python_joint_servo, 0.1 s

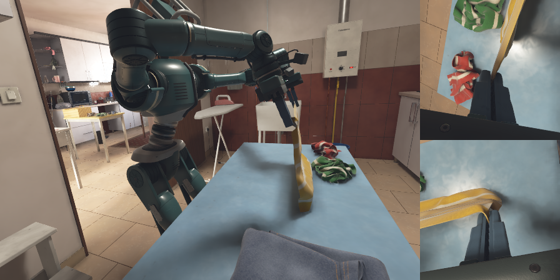R joints 112 46 -107 101 -93 73 -124, 539 -208 1063, 37 1 -93, 1 -100 -1, 2. L joints 90 40 -78 99 75 -92 -27, 540 173 1065, 35 1 -94, -93 -10 -34, 2. Torso joints 414. Base. Camera 579 -784 1172, -41 88 -25, 91 41 -8
right.servo_j([1.956, 0.796, -1.866, 1.770, -1.625, 1.276, -2.165])
right.gripper.move(0.002)
left.servo_j([1.577, 0.692, -1.355, 1.720, 1.302, -1.610, -0.479])
left.gripper.move(0.002)
torso.move(0.414)
base.move(0.000, 0.000, 0.000)

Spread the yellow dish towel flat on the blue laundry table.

right.servo_j([1.932, 0.851, -1.887, 1.898, -1.672, 1.264, -2.085])
right.gripper.move(0.000)
left.servo_j([1.527, 0.749, -1.368, 1.857, 1.282, -1.598, -0.422])
left.gripper.move(0.000)
